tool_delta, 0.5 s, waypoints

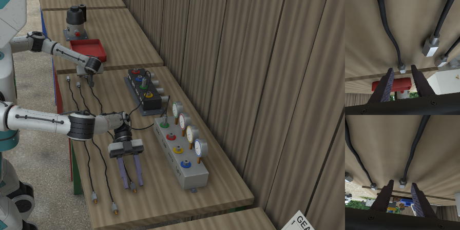R -50 1122 1203, 29 60 -75, 93 0 36, 46. L -368 1122 2026, -28 62 73, -93 0 -36, 46. Base. Camera 1144, 5 55 83, 100 -9 0

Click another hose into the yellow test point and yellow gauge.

R502500501500500500460 L501500501500500500460 B500500500
